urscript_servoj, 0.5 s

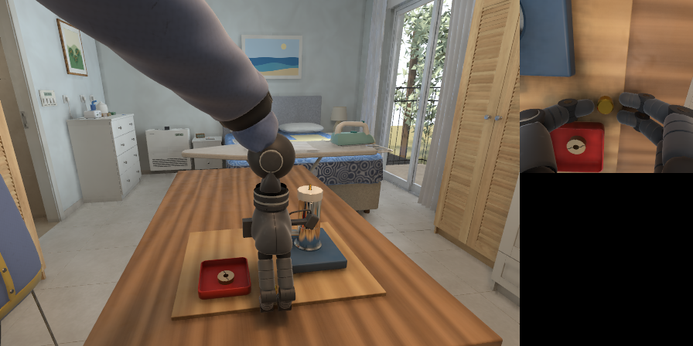R joints 128 18 -127 106 -58 28 -99, 737 -42 836, 0 0 -100, 6 -100 0, 35, tips 0 -30 158, 15 28 161, -15 28 160. Torso joints 449. Base. Camera 699 -468 1197, 5 96 -28, 100 -5 -1
servoj([2.2308, 0.3130, -2.2183, 1.8485, -1.0044, 0.4909, -1.7303])
rq_move(196)
set_thumb([0.000, -0.030, 0.158])
set_index([0.015, 0.028, 0.161])
set_middle([-0.015, 0.028, 0.160])
set_torso([0.449])
set_base([0.000, 0.000, 0.0000])

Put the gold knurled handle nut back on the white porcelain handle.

servoj([2.2093, 0.3204, -2.2002, 1.8492, -1.0216, 0.4714, -1.7339])
rq_move(204)
set_thumb([0.000, -0.026, 0.158])
set_index([0.015, 0.025, 0.160])
set_middle([-0.015, 0.024, 0.160])
set_base([0.000, 0.000, -0.0003])
